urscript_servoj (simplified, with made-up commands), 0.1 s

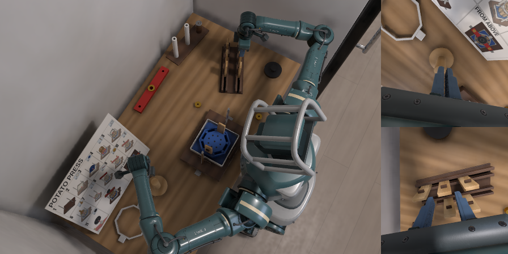R joints 110 85 -101 108 -85 97 -2, 376 -436 141, 1 1 -100, -42 91 1, 42. L joints 127 53 -125 106 -70 81 75, 439 272 152, -1 1 -100, 51 -86 -1, 5. Torso joints 338. Base. Camera 97 436 1607, 19 -28 -94, -87 -50 -3
right: servoj([1.9168, 1.4876, -1.7585, 1.8883, -1.4881, 1.7003, -0.0309])
right: rq_move(158)
left: servoj([2.2153, 0.9213, -2.1899, 1.8481, -1.2262, 1.4113, 1.3114])
left: rq_move(244)
set_torso([0.338])
set_base([0.000, 0.000, 0.0000])

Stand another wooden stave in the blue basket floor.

right: servoj([1.8870, 1.4900, -1.7729, 1.8947, -1.5065, 1.6659, -0.0229])
left: rq_move(238)
set_base([0.000, 0.000, 0.0001])
